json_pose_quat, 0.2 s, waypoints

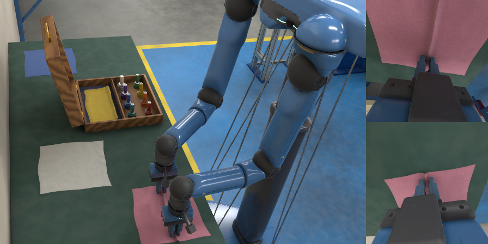R 419 66 14, 0 0 -100, -100 6 0, 14. L 431 255 13, 0 0 -100, -100 6 0, 13. Base. Camera 793 970 1162, -33 -70 -64, -94 33 11
{"right": {"position": [0.419, 0.066, 0.014], "rotation": [0.000, 0.685, -0.728, 0.001], "gripper": 0.014}, "left": {"position": [0.431, 0.255, 0.013], "rotation": [0.001, -0.686, 0.728, 0.001], "gripper": 0.013}, "base": [0.000, 0.000, 0.000]}

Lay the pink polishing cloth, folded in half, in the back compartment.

{"right": {"position": [0.420, 0.066, 0.011], "rotation": [0.001, 0.685, -0.728, 0.001], "gripper": 0.007}, "left": {"position": [0.432, 0.256, 0.012], "rotation": [0.001, -0.686, 0.728, 0.000], "gripper": 0.006}}
